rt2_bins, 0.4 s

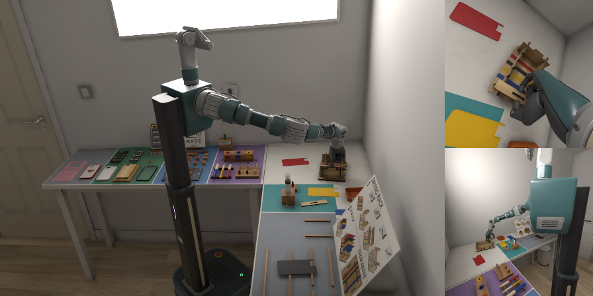R 561 -382 66, -29 -19 -94, 77 54 -35, 10, tips 19 29 107, 19 63 108, 7 45 63, -10 43 56, -22 42 51. Base. Camera -796 -1478 1115, 49 74 -46, 80 -59 -11

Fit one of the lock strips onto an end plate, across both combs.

0 126 127 128 137 114 128 255 128 128 128 128 128 128 128 128 128 128 128 128 128 128 128 128 128 128
